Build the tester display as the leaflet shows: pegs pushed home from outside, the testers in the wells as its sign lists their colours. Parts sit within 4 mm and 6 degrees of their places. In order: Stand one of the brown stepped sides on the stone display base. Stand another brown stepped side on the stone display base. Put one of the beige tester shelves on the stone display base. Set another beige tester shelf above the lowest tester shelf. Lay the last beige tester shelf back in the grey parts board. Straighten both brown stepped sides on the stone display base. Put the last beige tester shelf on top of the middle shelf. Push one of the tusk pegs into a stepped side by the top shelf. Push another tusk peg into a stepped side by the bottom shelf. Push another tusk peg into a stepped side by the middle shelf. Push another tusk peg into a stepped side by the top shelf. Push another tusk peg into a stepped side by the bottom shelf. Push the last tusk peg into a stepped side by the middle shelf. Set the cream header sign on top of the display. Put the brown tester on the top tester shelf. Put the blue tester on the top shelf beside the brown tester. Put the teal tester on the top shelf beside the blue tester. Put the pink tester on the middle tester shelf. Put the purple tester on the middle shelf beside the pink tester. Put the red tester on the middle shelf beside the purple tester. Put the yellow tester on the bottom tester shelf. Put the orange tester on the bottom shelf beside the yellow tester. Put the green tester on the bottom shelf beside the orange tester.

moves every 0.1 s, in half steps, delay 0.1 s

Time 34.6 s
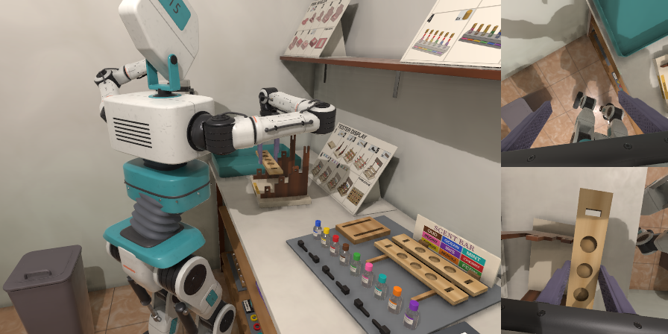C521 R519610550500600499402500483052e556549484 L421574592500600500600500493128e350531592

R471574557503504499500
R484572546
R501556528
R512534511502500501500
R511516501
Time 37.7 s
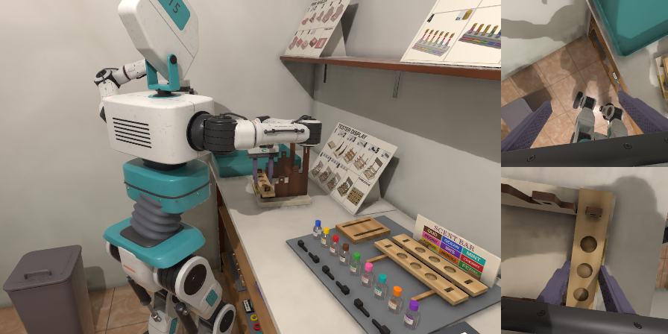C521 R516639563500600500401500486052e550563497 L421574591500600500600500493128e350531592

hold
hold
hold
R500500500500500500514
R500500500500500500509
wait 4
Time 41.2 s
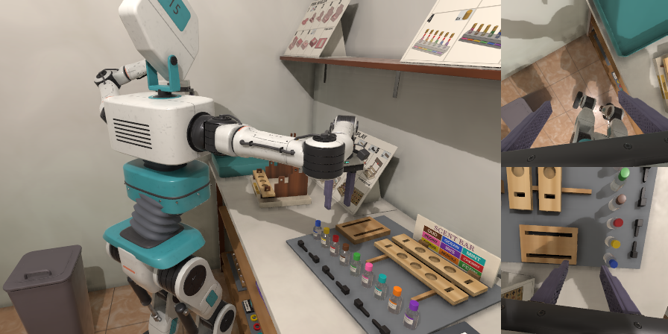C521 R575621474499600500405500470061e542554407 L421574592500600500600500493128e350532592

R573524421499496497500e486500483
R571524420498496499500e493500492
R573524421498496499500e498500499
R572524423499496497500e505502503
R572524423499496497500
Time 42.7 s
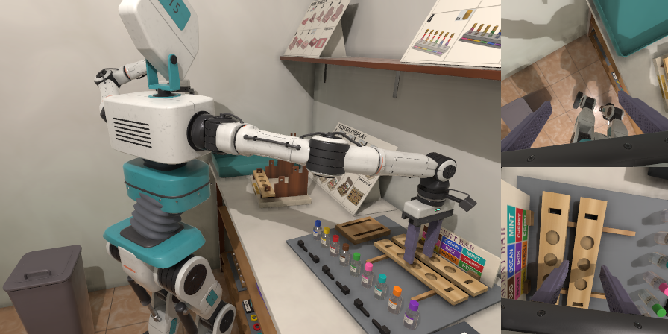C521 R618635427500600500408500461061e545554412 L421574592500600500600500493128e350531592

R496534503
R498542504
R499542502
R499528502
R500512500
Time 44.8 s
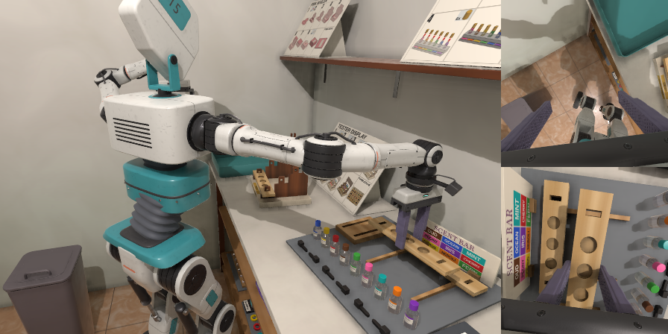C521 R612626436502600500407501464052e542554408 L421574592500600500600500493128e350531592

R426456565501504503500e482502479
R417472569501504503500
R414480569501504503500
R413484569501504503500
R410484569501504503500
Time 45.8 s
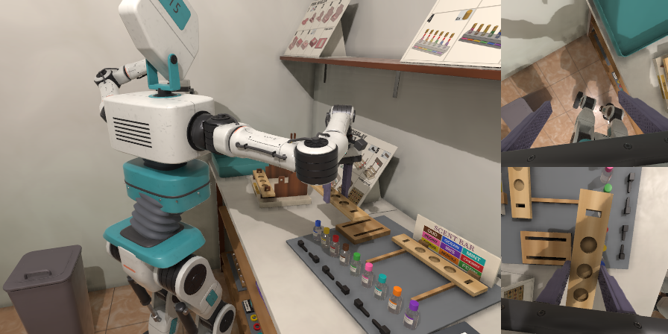C521 R567611472502600500404502471052e538554403 L421574592500600500600500493128e350531592

R416482575
R424482581500504504500
R432482588
R446482596501504503500
R457480600502504501500
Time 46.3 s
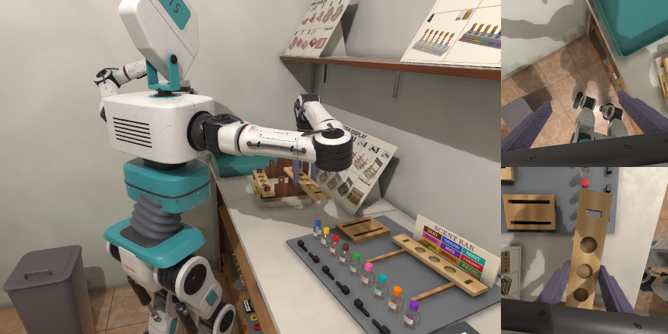C521 R547606494501600499403500475052e550553418 L421574592500600500600500493128e350531592

R466478604502504501500
R476478607502504501500
R480478608e520486618
R480480608501504498500e510480610
R480480608503504499500
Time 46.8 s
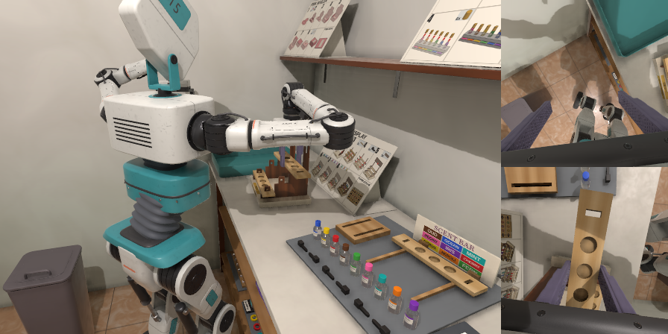C521 R539600523500600499402500478052e560550451 L421574592500600500600500493128e350531592

R480480608502504501500
R478486607
R478498604503504499500
R474526593
R470558580503504499500
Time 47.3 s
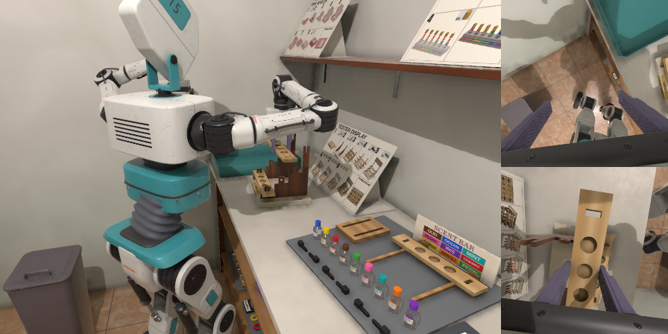C521 R533598552500600499402499483052e557547481 L421574592500600500600500493128e350531592

R476580560501504498500
R487584545503504499500
R501570528
R512546511
R513524500
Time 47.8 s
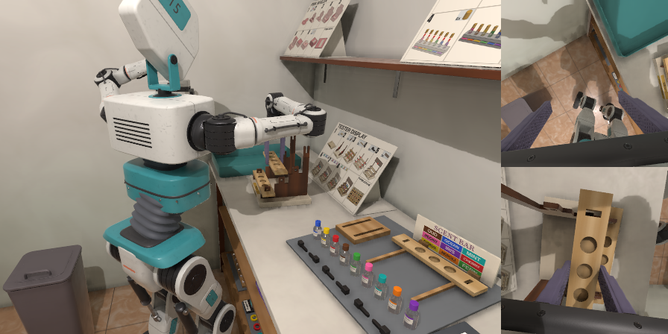C521 R528617565500600499401500485052e552554494 L421574592500600500600500493128e350531592

hold
hold
hold
R500502500
R503506499
R504510500
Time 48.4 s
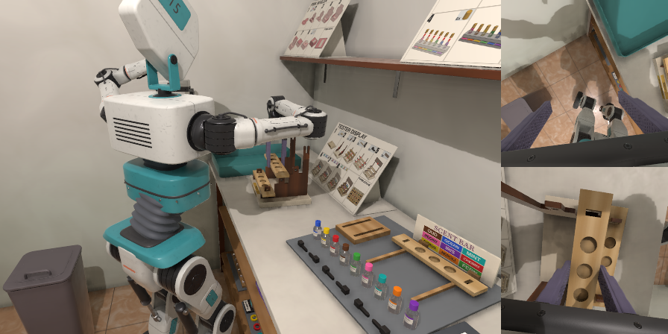C521 R530619565500600500401500485052e552556493 L421574592500600500600500493128e350531592

R504510500
R502510501
R500510500
R500510500
R500512500
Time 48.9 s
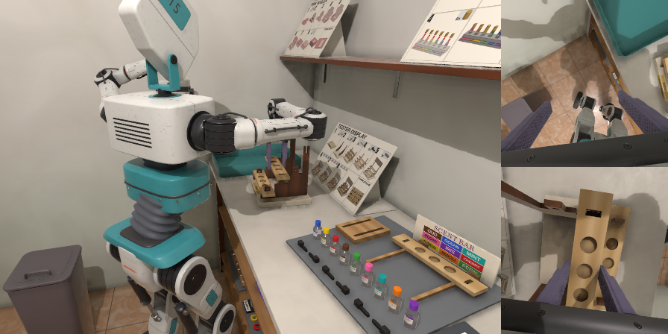C521 R530622565500600500401500485052e552557493 L421574592500600500600500493128e350531592

R500512500
R500510500
R500510500
R500512500
R500512500
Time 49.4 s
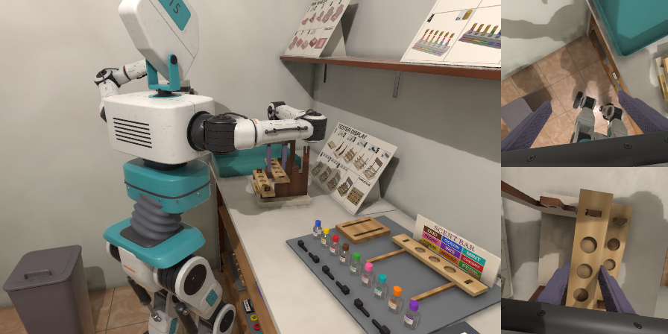C521 R530625565500600500401500485052e552558493 L421574592500600500600500493128e350531592

R500510500
R500510500
R500510500
R500510500
R500510500
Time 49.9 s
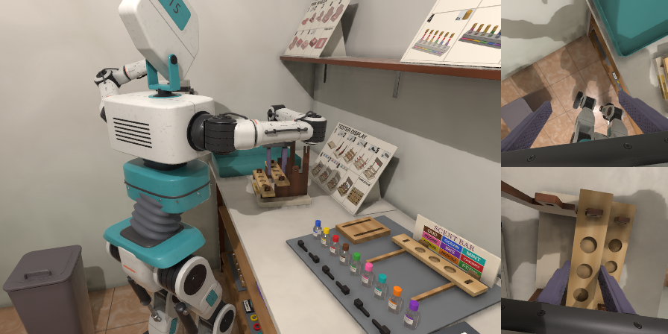C521 R530628565500600500401500485052e552560493 L421574592500600500600500493128e350531592

R500510500
R500500500
hold
hold
hold
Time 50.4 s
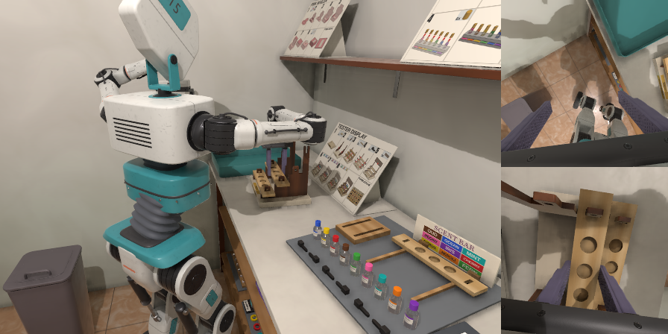C521 R530629565500600500401500485052e552560493 L421574592500600500600500493128e350531592

hold
hold
R500500500500500500514
R500500500500500500509
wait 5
R500486500
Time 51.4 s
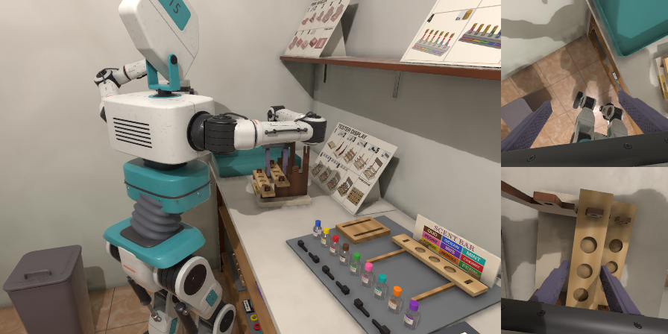C521 R530629565500600500401500485061e552560493 L421574592500600500600500493128e350531592

R500464500500500500507
R494446481
R485436453498498499500
R479436429498496499500
R475440416499496502500
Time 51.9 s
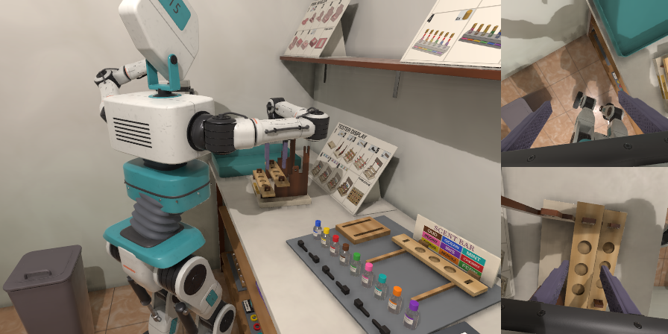C521 R529618560501600500401501485061e554556490 L421574592500600500600500493128e350531592

R481448405499496502500
R492456398497494501500
R514470398497494501500
R539488403497494501500
R561504413
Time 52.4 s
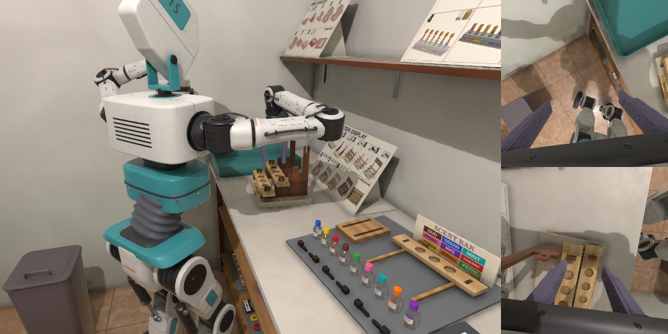C521 R527605535501600500402501480068e560551469 L421574592500600500600500493128e350531592

R575518420497496501500
R582526429497494501500
R585526432
R585526432500496500500
R585526432500496500500
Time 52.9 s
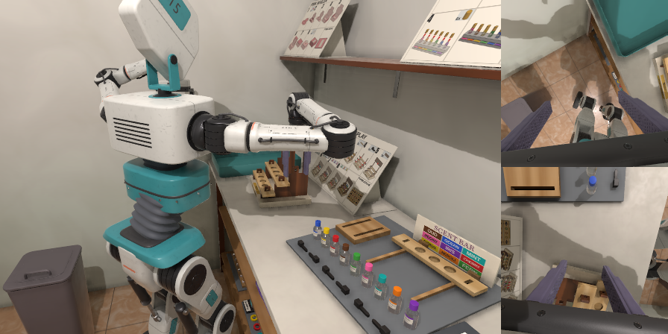C521 R547609513500600500403500476068e559554441 L421574592500600500600500493128e350531592

R585526432498496499500
R582526433499496497500
R582526433499496497500
R585526432500496500500
R585528432500496500500
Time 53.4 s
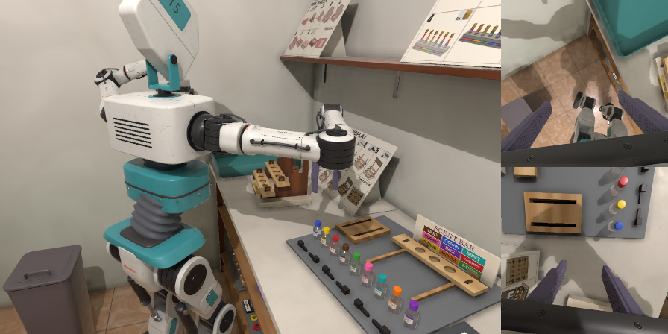C521 R570616495500600500404500472068e552554422 L421574592500600500600500493128e350531592

R584526434499496497500
R584526434499496497500
R585526432499496497500
R585526432501496498500
R584526434501494498500
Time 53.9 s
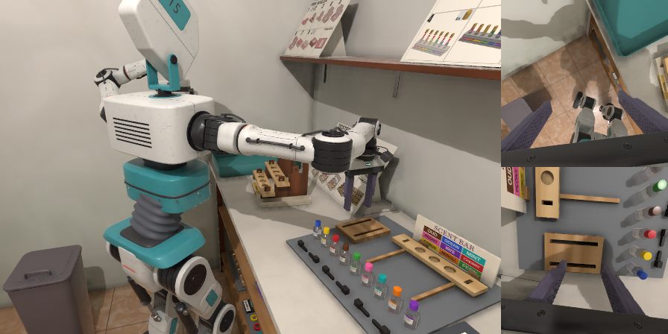C521 R593624476500600500405500468068e549554416 L421574592500600500600500493128e350531592

R584526434
R583528436498496499500
R583528436498496499500
R583526436499496497500
R574522443499496497500e526510548
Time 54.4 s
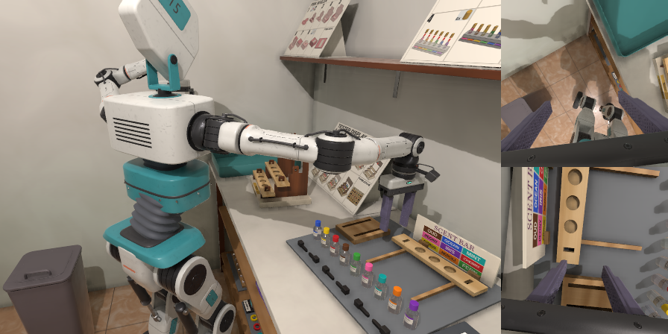C521 R616631457499600500407499464068e552556421 L421574592500600500600500493128e350531592

R559518455499496497500e524508552
R538510475e515504535
R515506492
hold
R501500503
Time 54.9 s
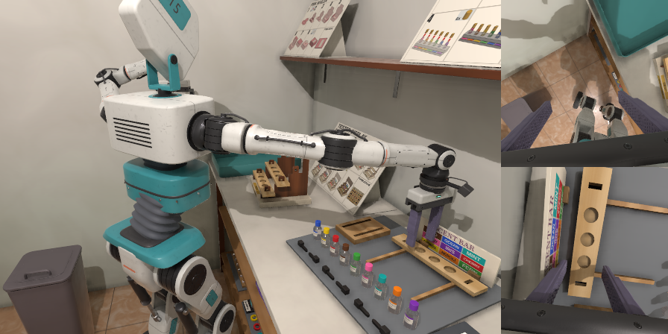C521 R629635447500600500408500462068e556558432 L421574592500600500600500493128e350531592

hold
hold
hold
R502500501
hold
hold
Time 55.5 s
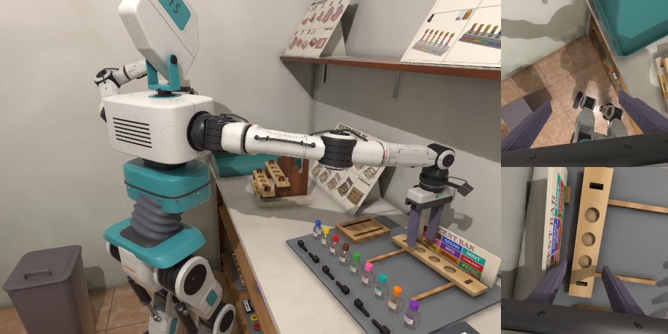C521 R629635447501600500408500462068e556558432 L421574592500600500600500493128e350531592

hold
R500520500
R500538500
R501544498
R501538498
R500524500
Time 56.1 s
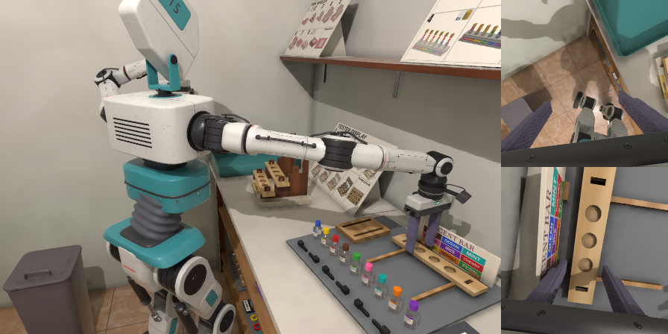C521 R630642447500600500408500462068e557560434 L421574592500600500600500493128e350531592

R500508500500500500460
R500502500500500500460
R500500500500500500460
hold
R500500500500500500460
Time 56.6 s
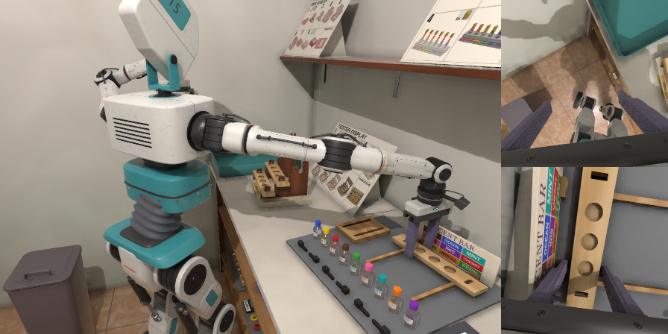C521 R630645447500600500408500462055e557561435 L421574592500600500600500493128e350531592

R500500500500500500490
R500496500500500500490
R500482500500500500490
R500460500
R496428503
R488406509
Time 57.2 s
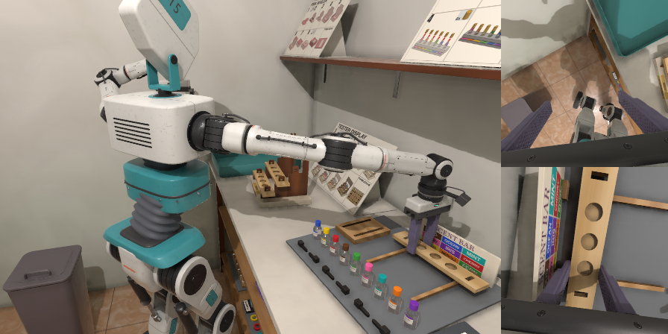C521 R630641447500600500408500462052e557560433 L421574592500600500600500493128e350531592

R463418530
R441440550499502502500
R425452562501504503500
R417456569501506503500
R412456570
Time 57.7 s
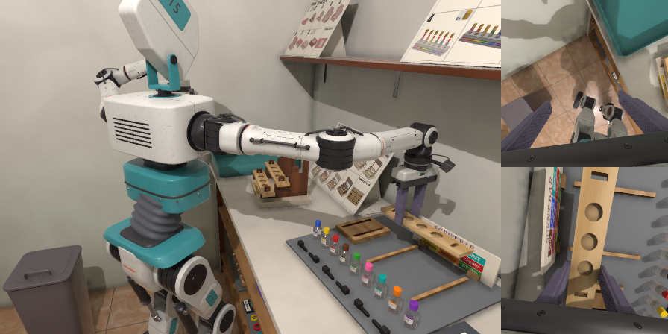C521 R618621457501600500407501463052e552554421 L421574592500600500600500493128e350531592

R411456572501504503500
R410458574501504503500
R411458572501504503500
R412456573501504503500
R411456575501504503500
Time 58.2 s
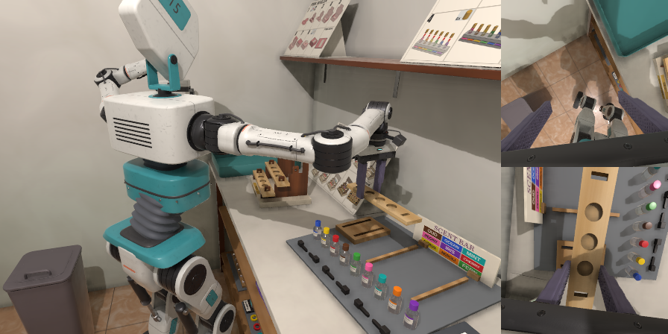C521 R597610474502600499406501467052e549553417 L421574592500600500600500493128e350531592

R410456574501504503500
R410456574500504504500
R413456576500504504500e526488553 Le500500500
R418456580501504503500
R425452584501504503500
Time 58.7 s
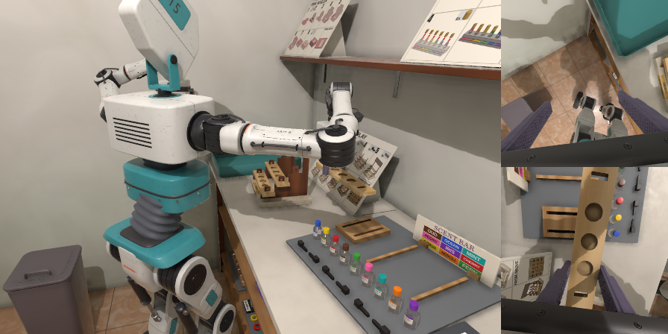C521 R571597496501600500404501472052e554552426 L421574592500600500600500493128e350531592

R433452589499504502500
R447450597499504502500e521470603
R456448601502504501500e510450603
R464448603502504501500e497430594
R469448604500504500500e484418592
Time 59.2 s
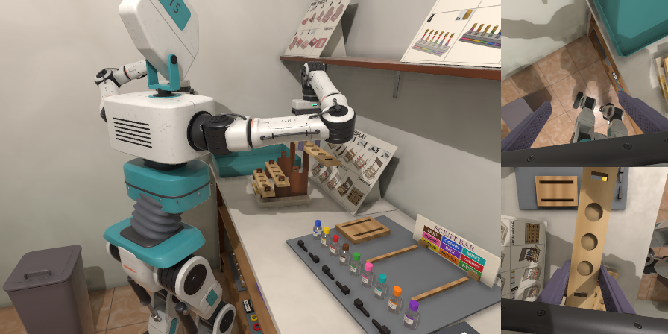C521 R554583521500600499403500476052e560544452 L421574592500600500600500493128e350531592

R473446604501504498500e473418592
R475448605503504499500e464428592
R475448605503504499500e456444597
R474448606503504499500e445448600
R474454606501504498500e435456603
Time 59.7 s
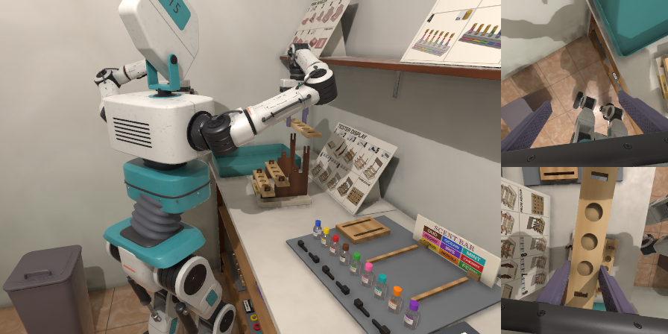C521 R547570546500600499402499480052e551524479 L421574592500600500600500493128e350531592

R473458608503504499500
R475498600503504499500
R479548584
R488588555500502500500
R496610525
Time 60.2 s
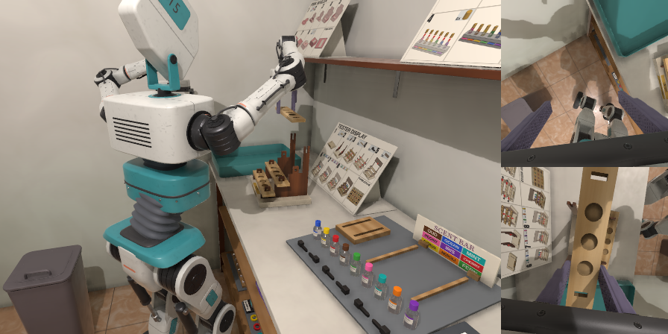C521 R540563574500600499401500484052e534520505 L421574592500600500600500493128e350531592

R502620505
R503622499
R503616499
R509606500
R513580500
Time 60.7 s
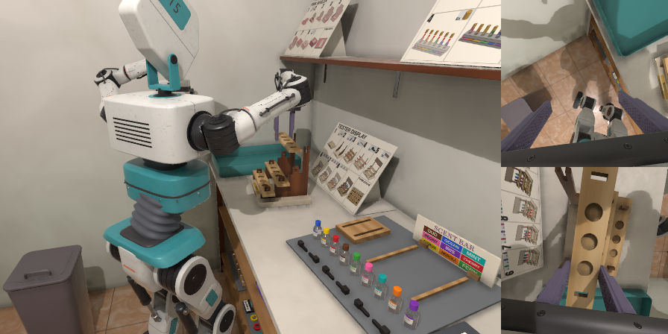C521 R539596580500600500401500485052e541533505 L421574592500600500600500493128e350531592

R515550501
R513522500
hold
R502500501
hold
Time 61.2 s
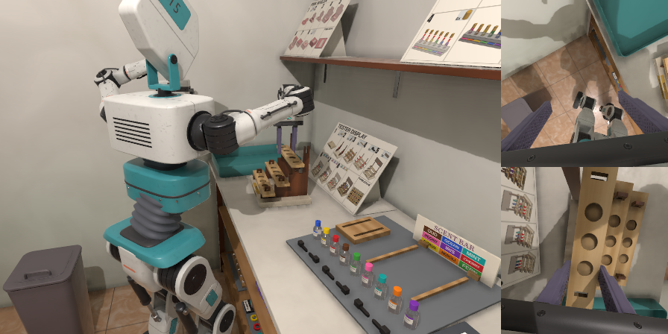C521 R542609580500600500401500485052e543540505 L421574592500600500600500493128e350531592

hold
R500502500
R500506500
R502510501
R502510501
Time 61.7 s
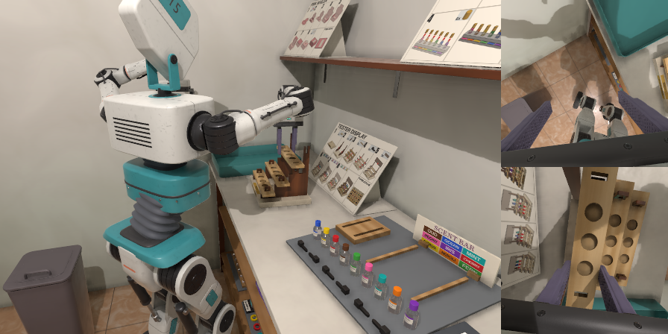C521 R542610580500600500401500485052e543540506 L421574592500600500600500493128e350531592

R502510501
R500512500
R500512500
R500512500
R500510500
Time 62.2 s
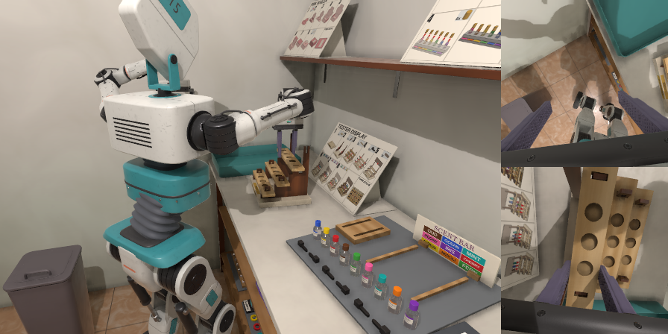C521 R543613580500600500401500485052e543542506 L421574592500600500600500493128e350531592

R500510500
R501510498
R501510498
R500510500
R500512500
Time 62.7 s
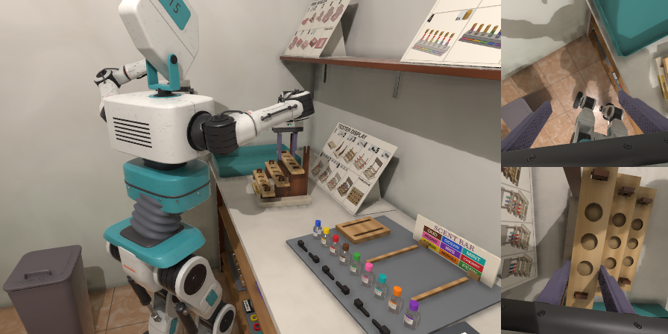C521 R543616580500600500401500485052e543543506 L421574592500600500600500493128e350531592

R500512500
R500510500
R500510500
R500512500
R500500500
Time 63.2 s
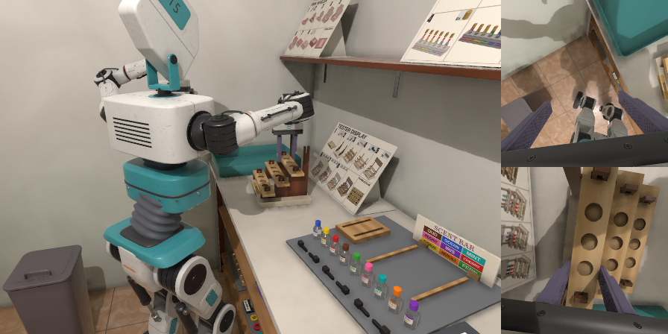C521 R543619580500600500401500485052e543544506 L421574592500600500600500493128e350531592

hold
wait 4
R500500500500500500514
R500500500500500500509
hold
hold
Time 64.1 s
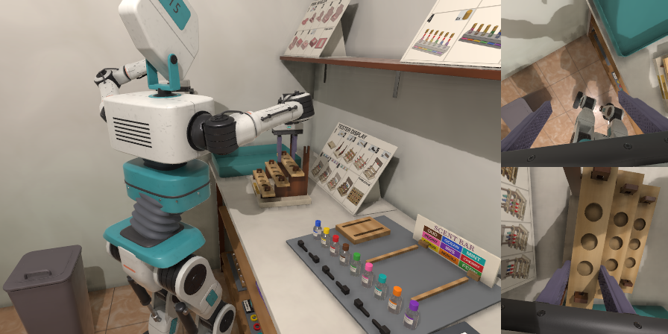C521 R543619580500600500401500485052e543544506 L421574592500600500600500493128e350531592

hold
hold
hold
R500486500
R500464500500500500479
R487454482
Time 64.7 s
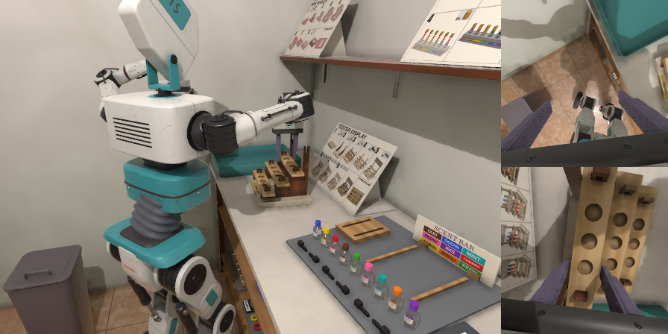C521 R543616580500600500401500485052e543544506 L421574592500600500600500493128e350531592

R466458454503498499500
R446468432504496500500
R429480418503494504500
R414490403499496506500
R405500389495496513500
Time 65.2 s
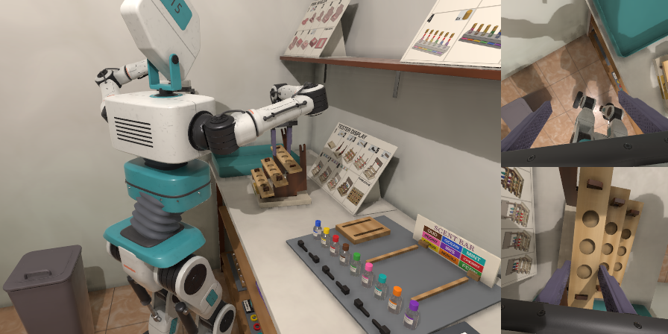C521 R535605569506599509402508480052e551536493 L422574592500600499600500493128e350531592

R408526372488498518500e525508436
R427540374489498519500e525514429
R467522393503496506500
R485516394503494504500
R502524396501494503500
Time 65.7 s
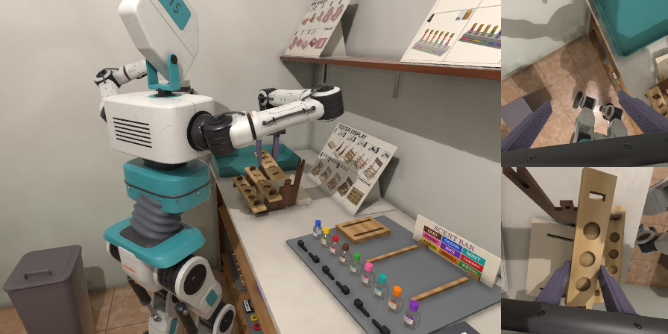C521 R519608542499600508403501477052e557536471 L421574592500600500600500493128e350531592

R521532400502494501500
R529538400504494502500
R531538401504494502500
R533536402502494501500
R532536404502494501500
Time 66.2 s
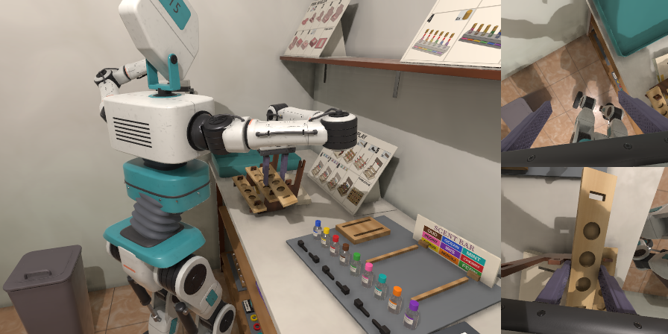C521 R525617511496599513404500471052e558547437 L421574592500600500600500493128e350531592

R534536405502494501500
R535538403502496501500e412550377
R533538402502496501500
R531536405504494502500
R534536405502494501500
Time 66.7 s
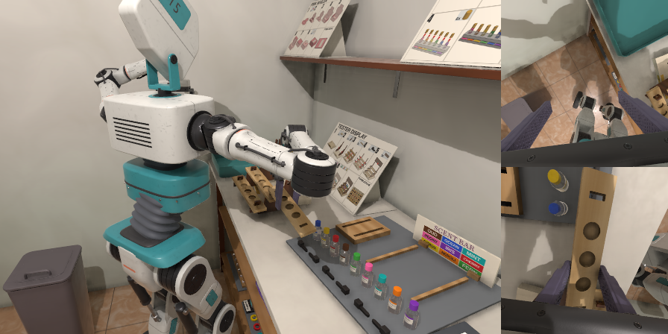C521 R534627485494598517406500465052e536561402 L421574592500600500600500493128e350531592

R535536403503496499500e389518437
R531530414502496501500e409514455
R523524433502496501500e436506475
R515516460
R506506485
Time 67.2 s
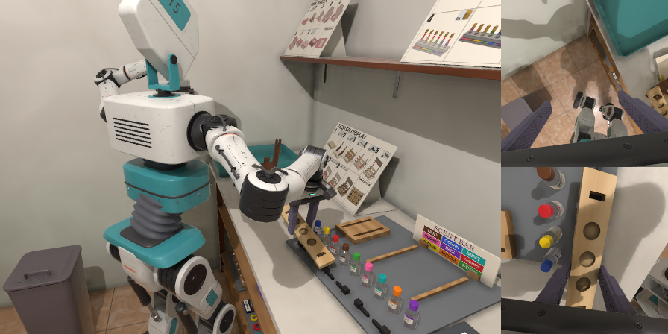C521 R541635464492598519408500462052e509565386 L421574591500600500600500493128e350531592

hold
hold
R500496500
R500482500
R501464498
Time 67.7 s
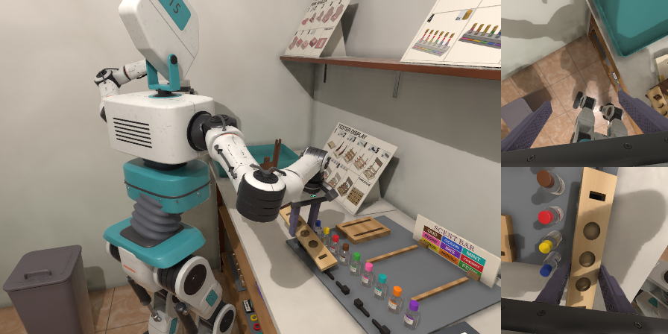C521 R542635462492598519408500462052e508565385 L421574592500600500600500493128e350531592

R513442493e504498502
R528426486497500501500e517500507
R545422479494498499500e531494510
R560428473494498499500e540492515
R577456471494500499500e543490517
